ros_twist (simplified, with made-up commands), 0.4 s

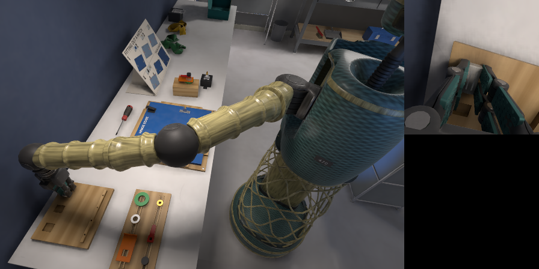R 777 -787 37, 1 1 -100, -42 91 0, 19. Base. Camera 824 -158 873, -55 -32 -77, -55 83 5

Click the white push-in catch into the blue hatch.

twist: {linear: {x: -0.003, y: 0.007, z: 0.064}, angular: {x: 0.00, y: 0.00, z: 0.00}}
gripper: {position: 0.000}
cmd_vel: {linear: {x: 0.000, y: 0.000}, angular: {z: 0.000}}
